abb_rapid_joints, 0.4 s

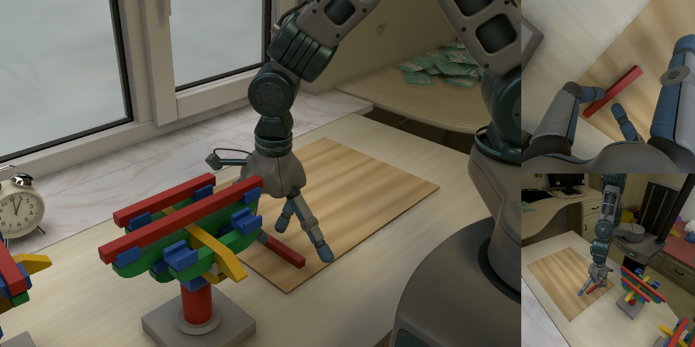R joints 47 -82 32 117 0 31 124, 459 76 47, -1 0 -100, 1 -100 0, 23, tips 0 -21 157, 124 0 138, 0 21 157, -124 0 138. Torso joints 590. Base. Camera -33 565 568, 63 -59 -51, -68 -73 1
MoveAbsJ [47.3,-81.6,32.2,116.7,-0.4,31.4,123.9], vmax, fine, tool0;
g_MoveTo 23.3;
Set_thumb [0.0,-21.4,157.1];
Set_index [123.7,0.0,138.5];
Set_middle [0.0,20.9,157.1];
Set_ring [-123.9,0.0,138.1];
Set_torso [590.3];
Set_base [0.0,0.0,0.0];

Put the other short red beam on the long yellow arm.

MoveAbsJ [47.3,-81.4,32.7,116.7,-0.5,30.6,123.8], vmax, fine, tool0;
g_MoveTo 23.8;
Set_index [123.4,0.0,138.4];
Set_middle [0.0,21.0,157.1];
Set_ring [-123.2,0.0,138.7];
